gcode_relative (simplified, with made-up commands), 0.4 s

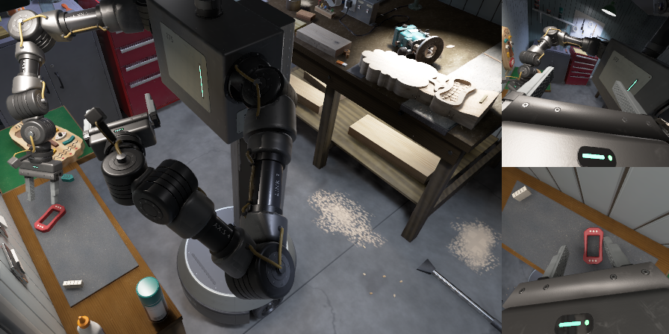R 582 -176 114, 38 35 -85, 67 -74 0, 66. L 360 131 549, -35 -94 -7, -93 34 12, 110. Base. Camera 534 790 1056, -42 -53 -74, -79 61 0

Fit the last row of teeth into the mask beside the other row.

T1 G91 G1 X12.4 Y87.0 Z-1.8 A0.4 B-0.7 C4.6 S65.6
